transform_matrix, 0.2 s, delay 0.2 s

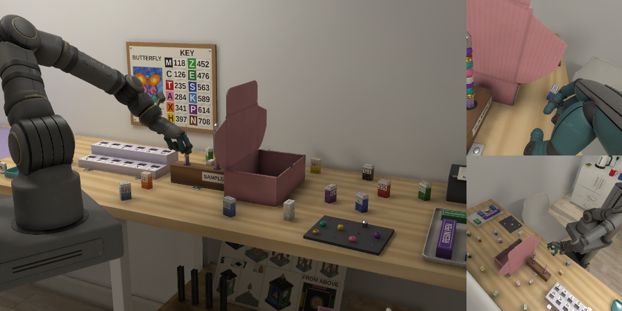R 448 152 125, 39 9 -92, 19 -98 -1, 14, tips 14 21 91, 14 58 91, 5 36 62. Base. Camera -170 -1005 498, 54 80 -28, 83 -56 -1
matrix: 0.900 0.190 0.393 0.448 0.170 -0.982 0.087 0.152 0.402 -0.012 -0.916 0.125; gripper: 0.014; thumb: 0.014 0.021 0.091; index: 0.014 0.058 0.091; middle: 0.005 0.036 0.062
base: 0.000 0.000 0.000

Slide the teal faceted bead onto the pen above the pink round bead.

matrix: 0.913 0.028 0.407 0.435 0.025 -1.000 0.013 0.037 0.407 -0.002 -0.913 0.130; thumb: 0.014 0.020 0.091; middle: 0.005 0.036 0.063
